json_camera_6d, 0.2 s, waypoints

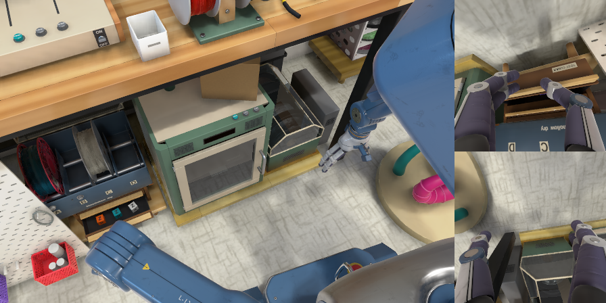R 375 26 1137, 1 55 83, -95 26 -17, 126, tips 0 -75 146, 12 74 147, -12 74 147. L -338 271 1145, -15 -7 99, -99 -1 -15, 33, tips 0 25 145, 12 -25 146, -12 -25 146. Camera 1248, -1 -55 -83
{"right": {"position": [0.375, 0.026, 1.137], "rotation": [0.310, 0.790, -0.529, -0.951, 0.262, -0.166], "gripper": 0.126, "thumb": [0.000, -0.075, 0.146], "index": [0.012, 0.074, 0.147], "middle": [-0.012, 0.074, 0.147]}, "left": {"position": [-0.338, 0.271, 1.145], "rotation": [-0.026, 0.997, 0.071, -0.988, -0.015, -0.151], "gripper": 0.033, "thumb": [0.000, 0.025, 0.145], "index": [0.012, -0.025, 0.146], "middle": [-0.012, -0.025, 0.146]}}

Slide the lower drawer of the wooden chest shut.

{"right": {"position": [0.375, 0.026, 1.137], "rotation": [0.310, 0.791, -0.528, -0.951, 0.262, -0.166], "gripper": 0.126, "thumb": [0.000, -0.075, 0.146], "index": [0.012, 0.074, 0.147], "middle": [-0.012, 0.074, 0.147]}, "left": {"position": [-0.352, 0.246, 1.160], "rotation": [-0.029, 0.997, 0.073, -0.988, -0.017, -0.155], "gripper": 0.036, "thumb": [0.000, 0.027, 0.146], "index": [0.012, -0.026, 0.146], "middle": [-0.012, -0.025, 0.146]}}
